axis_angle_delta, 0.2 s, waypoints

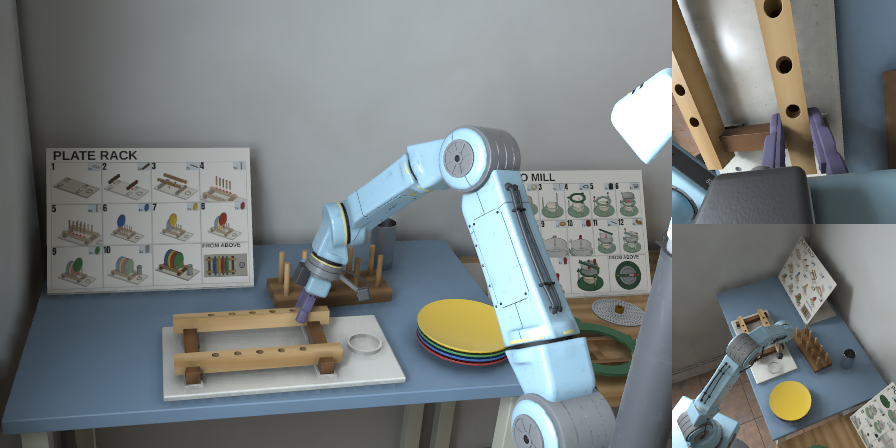R 593 -88 907, 17 36 -92, 75 -65 -11, 23. Camera -153 886 1638, 52 -75 -40, -80 -59 6

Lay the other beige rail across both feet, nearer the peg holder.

position: 0.1 0.0 -0.1; rotation: -0.76 0.65 -0.02 0.7; gripper: 0.0
